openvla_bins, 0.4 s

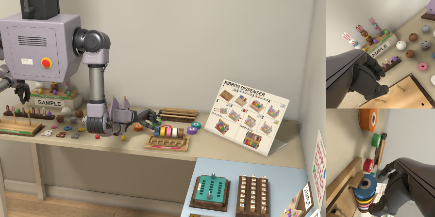R -29 90 2217, 89 45 2, 20 -44 88, 42, tips 15 7 124, 24 85 126, 5 44 74, -11 40 66, -27 37 59. L -759 -43 2279, 0 92 40, -21 39 -90, 20, tips 15 -30 125, 22 -65 126, 5 -64 125, -11 -40 67, -27 -37 59. Base. Camera 1849, 0 -92 -40

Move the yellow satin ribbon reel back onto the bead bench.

144 125 122 136 109 165 112 128 128 128 128 128 128 128 128 128 128 128 128 128 128 128 128 128 128 128 128 128 54 128 128 128 128 128 128 128 128 128 128 128 128 128 128 128 128 128 128
